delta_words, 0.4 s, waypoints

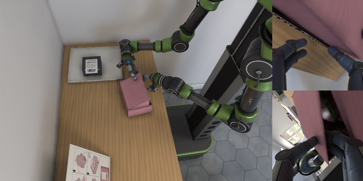R 38 998 703, 40 41 -82, 32 78 54, 2, tips 0 -7 142, 12 13 145, -12 12 146. L 110 1034 689, -40 85 33, -66 -52 54, 39, tips 0 28 145, 12 -28 147, -12 -28 146. Base. Camera 1123, 4 85 53, 100 -4 0

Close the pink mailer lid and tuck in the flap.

R right 2 down 4 away 1 tipaway 1 tipleft 2 close 2t500510496i500498499m500473483 L right 10 up 41 near 33 tipaway 12 ccw 6 tipright 6 open 2t500502500i500500500m500500500
